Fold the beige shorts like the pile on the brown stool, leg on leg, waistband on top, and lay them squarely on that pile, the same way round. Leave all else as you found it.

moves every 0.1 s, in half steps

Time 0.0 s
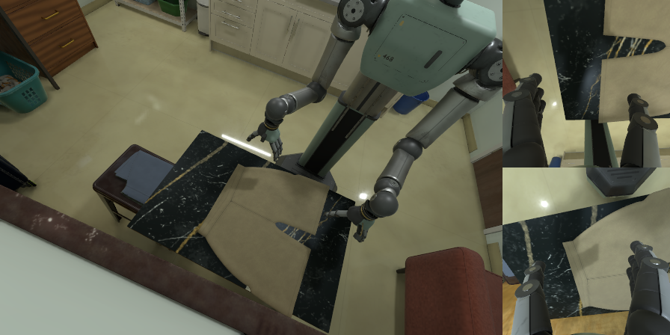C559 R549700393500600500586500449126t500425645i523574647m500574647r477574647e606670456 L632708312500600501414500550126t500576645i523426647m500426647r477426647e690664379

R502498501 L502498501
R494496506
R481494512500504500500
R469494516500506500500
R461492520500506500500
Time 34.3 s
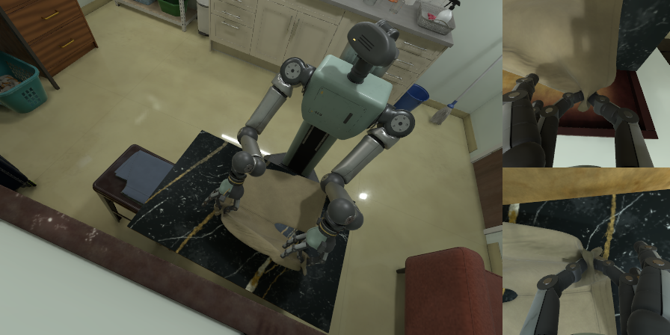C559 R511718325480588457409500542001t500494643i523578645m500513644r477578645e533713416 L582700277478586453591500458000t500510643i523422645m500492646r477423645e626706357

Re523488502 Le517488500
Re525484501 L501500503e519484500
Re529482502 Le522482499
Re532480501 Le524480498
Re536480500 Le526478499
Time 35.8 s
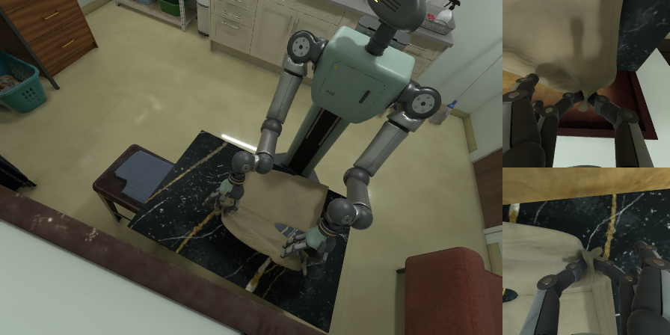C559 R511718325480588457409500542001t500494643i523578645m500513644r477578645e559697418 L582700277479586453591500458000t500510643i523422645m500492646r477423645e645690357

Re513490494 Le508490495
hold
hold
hold
hold
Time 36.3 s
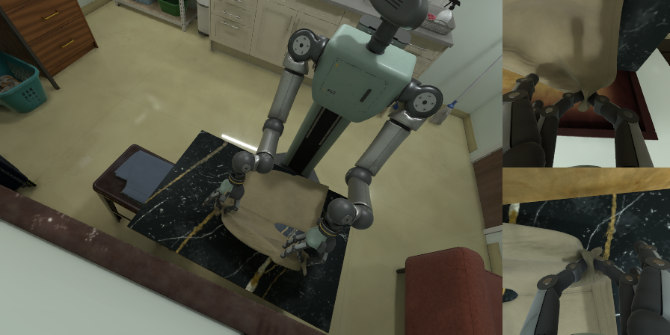C559 R511718325480588457409500542001t500494643i523578645m500513644r477578645e560696417 L582700277478586453591500458000t500510643i523422645m500492646r477423645e646689356

hold
R502492505497500501500 L504486508497500501500
R504488508495498502500 L505476515
R504486512495498502500 L508472520497500503500
R504484512495500502500 L508470524495500502500
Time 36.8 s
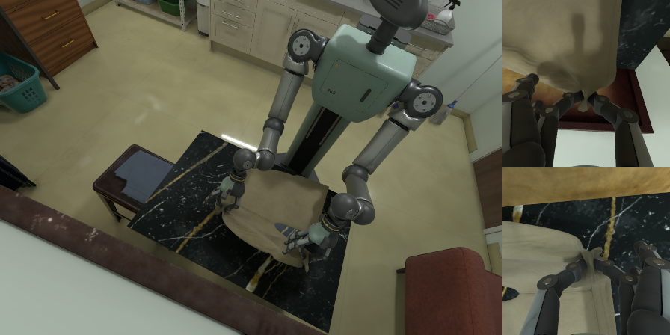C559 R512716326479586454409500541001t500494643i523578645m500513644r477578645e561697419 L583697279477584451591500458000t500510643i523422645m500492646r477423645e644690359

R506482513493500502500 L511466527495500502500
R505482515492500504500 L511464527495500502500
R507482517492500504500 L514466531495500502500
R507482515492500504500 L516468533493500502500
R507484515492500505500 L515470535493500502500e506514524
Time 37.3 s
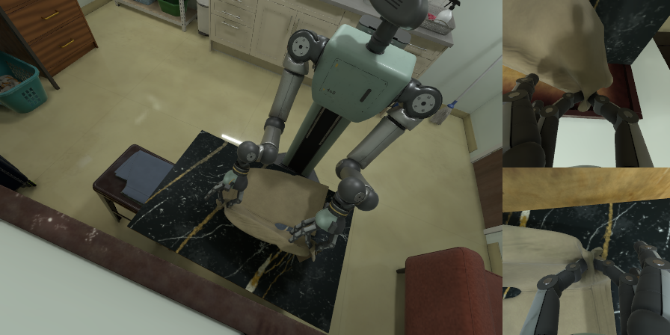C559 R513712330476582448409500541001t500494643i523578645m500513644r477578645e563700424 L587687287475581446591500458000t500510643i523422645m500492646r477423645e639693368

R507486515492500505500 L515472535493500502500e517518519
R508486513492500504500 L516476533494500504500e519518518
R508486513492500504500 L514480531494500504500e520516516
R506488513492500504500 L514484526495500502500e517512511
R504490512495502502500 L513486522496500501500e514510507
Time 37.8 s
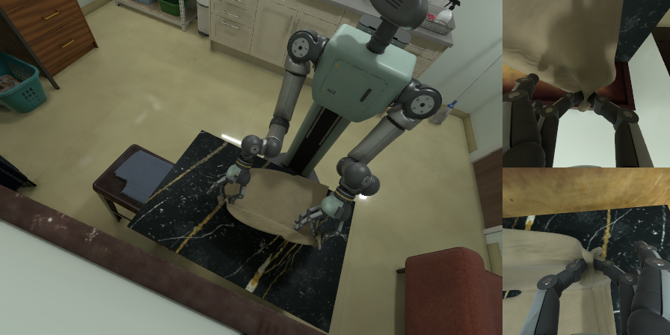C559 R515709333473577442409500542001t500494643i523578645m500513644r477578645e569702427 L590682295473577442591500458000t500510643i523422645m500492646r477423645e644698374

L506490513e508504503
Le503500499
hold
hold
L503498503
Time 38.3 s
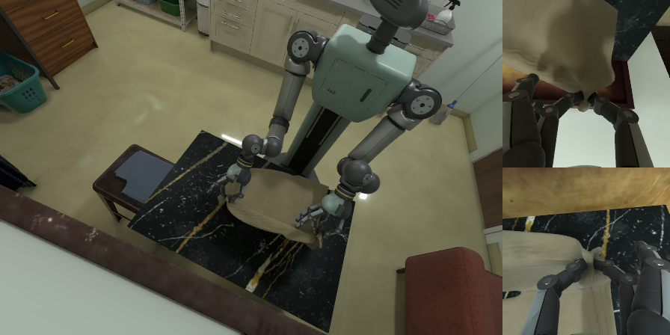C559 R515709333473577442409500542001t500494643i523578645m500513644r477578645e569702428 L591681296473577442591500458000t500510643i523422645m500492646r477423645e645698374

hold
L501498503
hold
hold
hold
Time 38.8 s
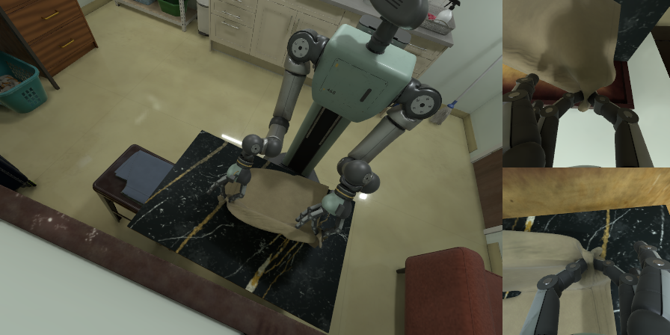C559 R515709333473577442409500542001t500494643i523578645m500513644r477578645e569702428 L591681296473577442591500458000t500510643i523422645m500492646r477423645e645698374

hold
hold
hold
hold
hold
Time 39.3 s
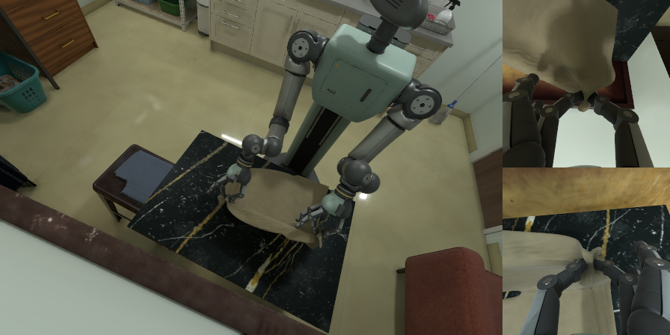C559 R515708333473577442409500542001t500494643i523578645m500513644r477578645e569702428 L591681296473577442591500458000t500510643i523422645m500492646r477423645e645698374

hold
hold
hold
hold
B499500500
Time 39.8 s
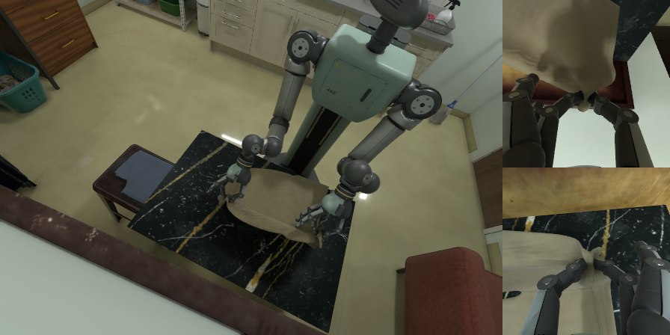C559 R515708333473577442409500542001t500494643i523578645m500513644r477578645e569702428 L591681296473577442591500458000t500510643i523422645m500492646r477423645e645698374

B491499500
B476498500
B461496500
R506490513497500501500 B451495500
B449495500
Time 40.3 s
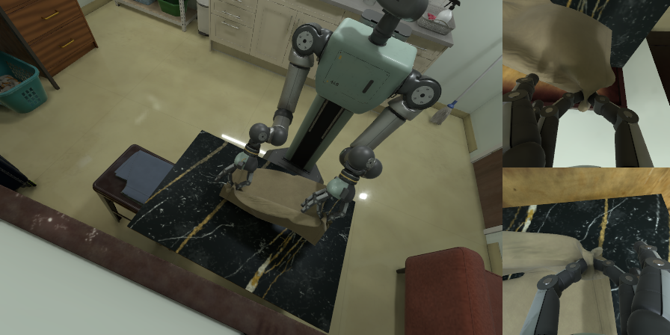C559 R522708350473576441409500542001t500494643i523578645m500513644r477578645e575703442 L598681313473576442591500458000t500510643i523422645m500492646r477423645e651698389

R500498500 B452495500
B464496500
B479498500
hold
hold
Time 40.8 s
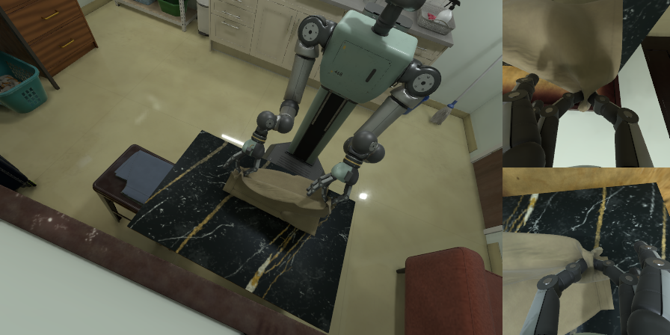C559 R528708362473576441409500542001t500494643i523578645m500513644r477578645e584702456 L604681325473576442591500458000t500510643i523422645m500492646r477423645e658698403

hold
hold
hold
hold
hold
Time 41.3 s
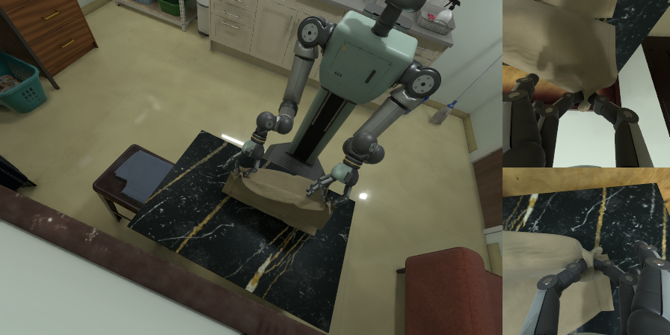C559 R528708362473576441409500542001t500494643i523578645m500513644r477578645e583703457 L604681325473576442591500458000t500510643i523422645m500492646r477423645e658698403

hold
hold
hold
hold
hold
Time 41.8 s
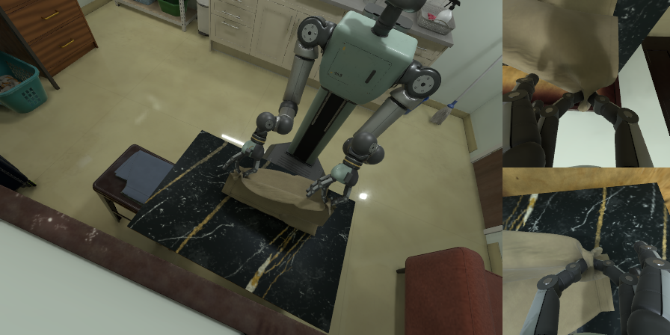C559 R528708362473576441409500542001t500494643i523578645m500513644r477578645e583702457 L604681325473577442591500458000t500510643i523422645m500492646r477423645e658698403

hold
hold
hold
hold
hold
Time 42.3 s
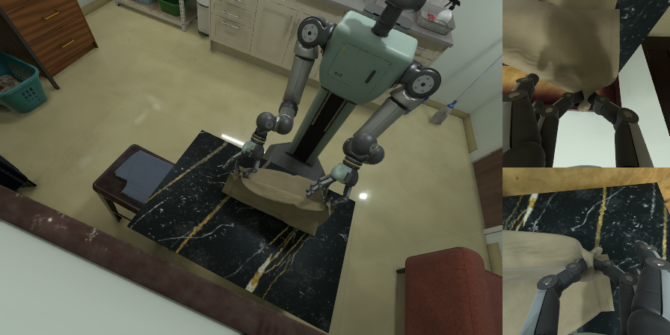C559 R528708362473576442409500542001t500494643i523578645m500513644r477578645e583702457 L604681325473577442591500458000t500510643i523422645m500492646r477423645e658698403

hold
hold
hold
hold
hold
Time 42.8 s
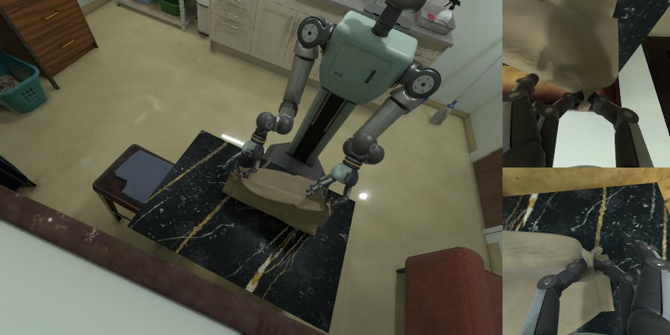C559 R528708362473576442409500542001t500494643i523578645m500513644r477578645e583702457 L604681325473577442591500458000t500510643i523422645m500492646r477423645e658698403

hold
hold
hold
hold
hold
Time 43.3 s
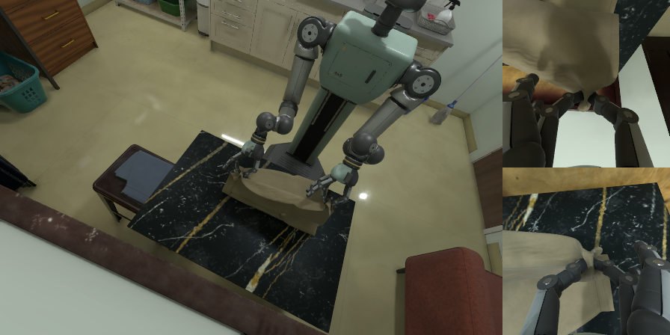C559 R528708362473576442409500542001t500494643i523578645m500513644r477578645e583702457 L604681325473577442591500458000t500510643i523422645m500492646r477423645e658698403

hold
hold
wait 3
Re495504509
Re490508522
Re491508524
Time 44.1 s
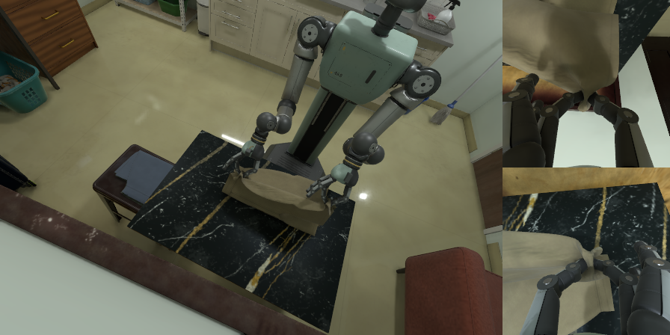C559 R528708362473576442409500542001t500494643i523578645m500513644r477578645e581703459 L604681325473577442591500458000t500510643i523422645m500492646r477423645e658698403

Re495508519
Re498506516
Re499506515
Re500504513
Re500504511
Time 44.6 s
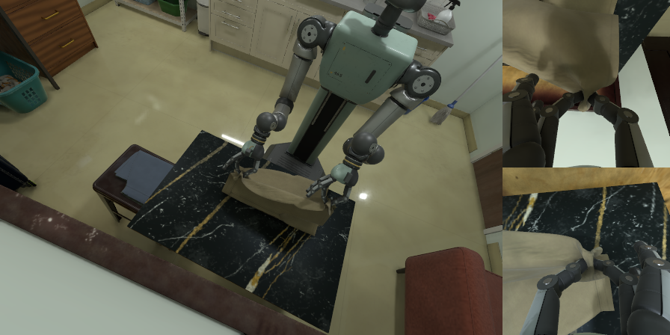C559 R528708362472577442409499542001t500494643i523578645m500513644r477578645e579705465 L604681325473577442591500458000t500510643i523422645m500492646r477423645e658698403

hold
R502500501498500499500e506504506 L502502501
R503504499496500501500 L501510498497500501500
R500508500495500502500 L499518497495500502500
R501506498493498502500 L499520496495500502500
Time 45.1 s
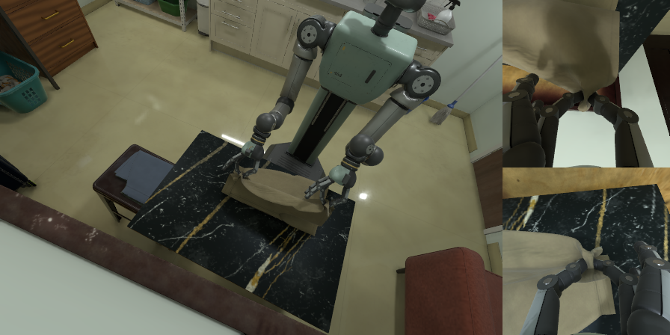C559 R528710361472575440409500542001t500494643i523578645m500513644r477578645e581706468 L603684324472575440591500458000t500510643i523422645m500492646r477423645e662700402

R501508498492498504500 L499522496494500504500
R503510499492500504500 L499524497492500504500
R500510500492502504500 L500526500492500504500
R502510501492500504500 L501528503494502504500
R502512501492500505500 L502532505494502504500
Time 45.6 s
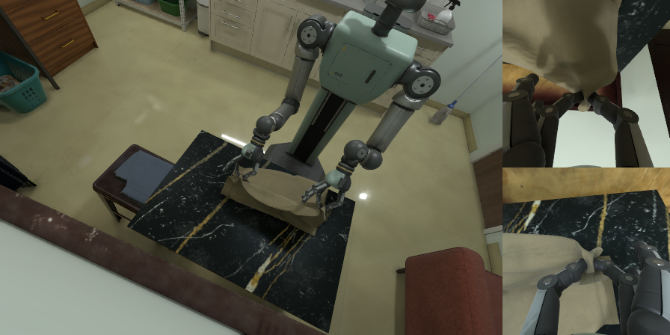C559 R528713361470569434409500542001t500494643i523578645m500513644r477578645e588707469 L603692323470570435591500458000t500510643i523422645m500492646r477423645e678701396

R501514503490500505500 L504532508492500504500
R502516505490500505500e529502515 L507532511492500504500
R504514508490500505500e519504519 L507532515492502504500
R503512510490500505500e515504524 L509528522492502505500
R505512510490500505500e512504526 L511524527492500505500
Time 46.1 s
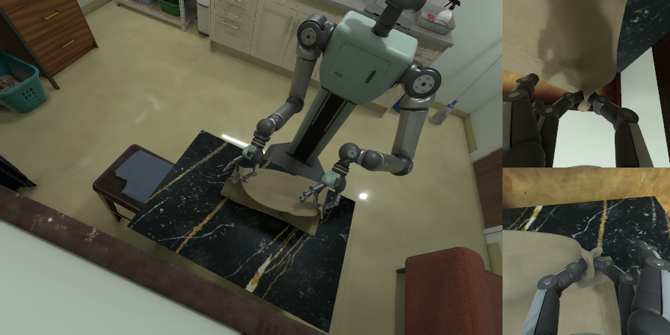C559 R528717362467562429409500542001t500494643i523578645m500513644r477578645e595708474 L604700326468564430591500458000t500510643i523422645m500492646r477423645e703691379

R506512513490500505500e514504526 L513520530492500504500
R505512515490500505500 L513516534492502504500
R505508517490500505500 L515514540492502505500
R505508517490500505500e508502531 L519514541492500505500
R507508515490500505500e495504537 L519516541492500504500e482400438
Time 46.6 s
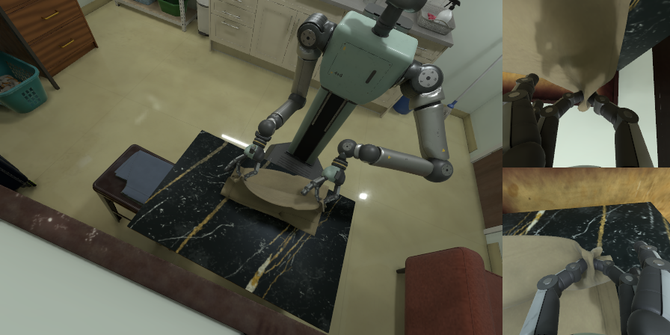C559 R530720365464553423409499542001t500494643i523578645m500513644r477578645e599709482 L609704336465555424591501459000t500510643i523422645m500492646r477423645e714664359

R507510517490500503500e493504538 L517518540490502503500e463412449
R505510517490500503500e499502533 L516518538490500503500e453428460
R505512515490500505500 L517522536492500504500e450448473
R506512513490500505500 L518524534492500504500e447464481
R506512513490500503500 L516524531490500503500e448482490
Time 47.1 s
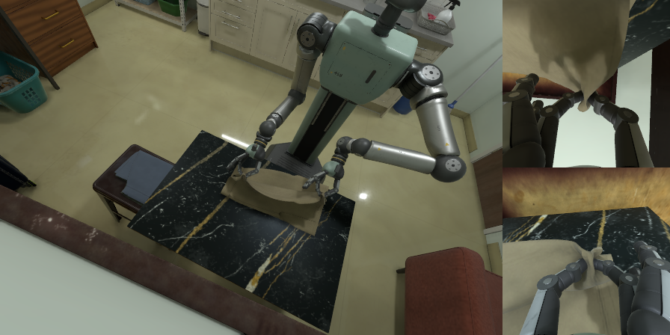C559 R531723369462544419409500542001t500494643i523578645m500513644r477578645e600709491 L613709345462546420591500458000t500509643i523422645m500492646r477423645e701645348

R503510514490500503500 L513524528490498503500e451494495
R503512514490500505500 L511524527490498503500e454502498
R504512512490500505500 L512524526492500504500e458508500
R505512510492500504500 L510524525492500504500
R505510510492500504500 L509524522492500504500
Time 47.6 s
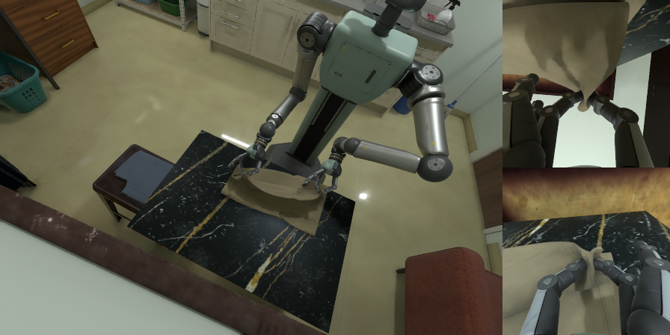C559 R533726371461536415409500542001t500494643i523578645m500513644r477578645e602709497 L616716352461538416591500458000t500509643i523422645m500492646r477423645e688645348

R505510510492500504500 L510526520490500503500
R504510508492500504500 L510524520490500503500
R504510508493500502500 L508522518492500504500
R504508508495500502500 L507520515494498504500
R504508508495500502500 L507520515495498502500
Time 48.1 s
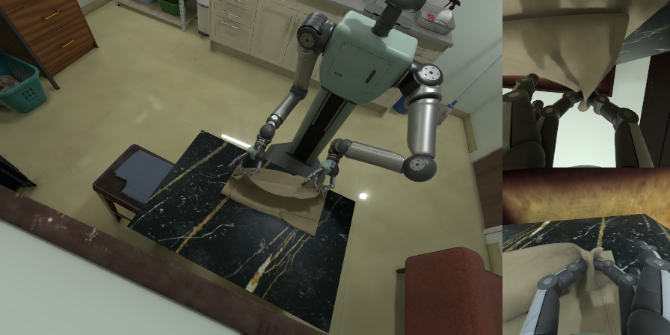C559 R533729373460530413409500542001t500494643i523578645m500513644r477578645e604708500 L618723357460530413591500459000t500509643i523422645m500492646r477423645e680651350

R502506507495500502500 L505516515493500502500
R502506507495500502500 L505514515
R502504505 L505510510497500501500
L502504505497500501500
L501500503
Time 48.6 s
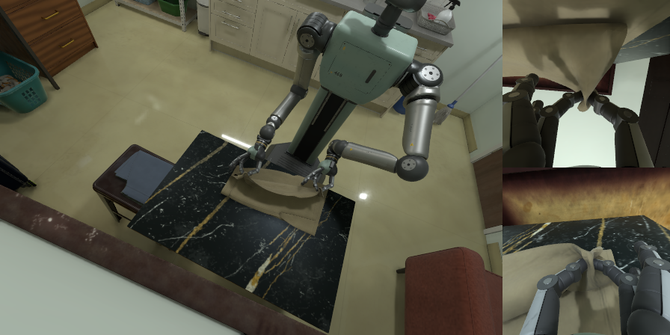C559 R534731374460527413409500542001t500494643i523578645m500513644r477578645e604708501 L619726359460527412591500458000t500509643i523422645m500492646r477423645e677655352

hold
hold
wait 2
R499494497 L499490496
R498490495 L496482492
R498488495 L495478490503502499500
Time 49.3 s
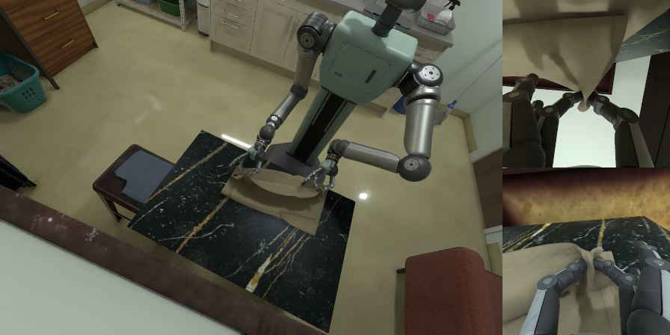C559 R533729373460527412409500542001t500494643i523578645m500513644r477578645e604708501 L619724358460527413591500458000t500509643i523422645m500492646r477423645e678654351

R496488494503500499500 L495476490
R496486492 L494472487
R496484492 L493472485502500501500
R495484490503502499500 L493470485503500499500
R495484490 L493470485
